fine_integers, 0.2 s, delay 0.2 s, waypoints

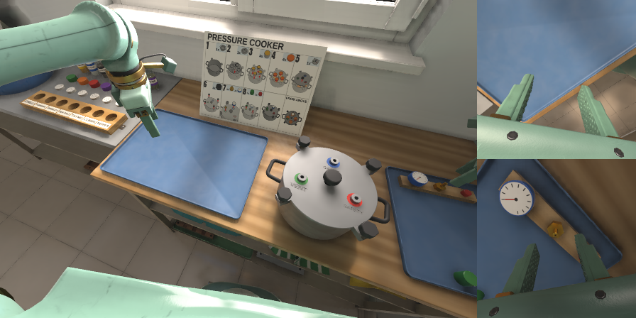R 506 -560 870, 1 1 -100, 76 -65 0, 45. L 485 280 974, 1 -1 -100, -90 -44 -1, 56. Base. Head 8 54. Camera 158 10 1316, 58 8 -81, 14 -99 0
50570,-56023,86967,-28437,-13146,-172,4543,48479,28040,97372,26606,-16683,237,5611,0,0,0,1405,9438

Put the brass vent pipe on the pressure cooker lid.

50570,-56023,83967,-28524,-13062,-187,4043,48472,28044,97389,26725,-16475,268,5611,6,-11,-3,1358,9429
